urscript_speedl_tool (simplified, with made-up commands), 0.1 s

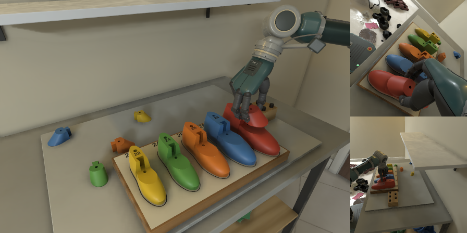R 200 300 487, 17 98 8, -82 18 -54, 40, tips 15 17 124, 24 73 125, 6 71 125, -10 43 56, -22 42 50. Base. Camera 1226, -1 54 84, 100 1 0

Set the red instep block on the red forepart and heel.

speedl(in_tool([-0.005, -0.003, 0.004, -0.18, -0.01, 0.00]), a=5)
rq_move(187)
set_thumb([0.000, 0.000, 0.000])
set_index([0.000, 0.000, 0.000])
set_middle([0.000, 0.000, 0.000])
set_ring([0.000, 0.000, 0.000])
set_little([0.000, 0.000, 0.000])
set_base([0.000, 0.000, 0.00])
